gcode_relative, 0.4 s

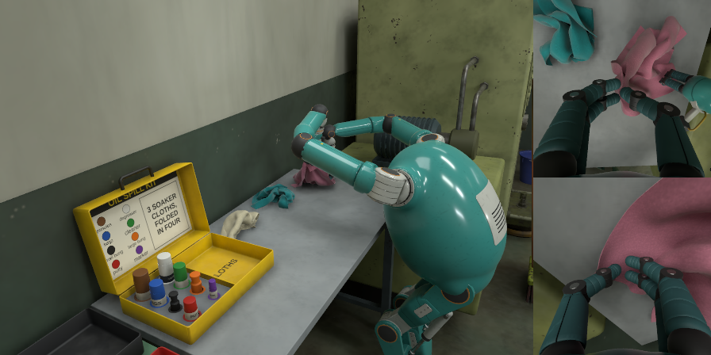R 559 -214 866, 1 4 -100, 43 90 4, 4, tips 0 -10 144, 12 12 146, -12 11 145. L 548 -51 1010, 22 -4 -97, 12 -99 7, 0, tips 0 6 141, 12 -10 145, -12 -10 145. Base. Camera -412 1448 1643, 59 -72 -37, -79 -61 -6

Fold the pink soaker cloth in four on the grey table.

T1 G91 G1 X1.4 Y0.0 Z5.1 A0.2 B-0.3 C0.0 S26.7
T1 M100 (thumb) 0.0 -5.1 1.1
T1 M100 (index) 0.0 1.0 0.1
T1 M100 (middle) 0.0 2.4 1.3
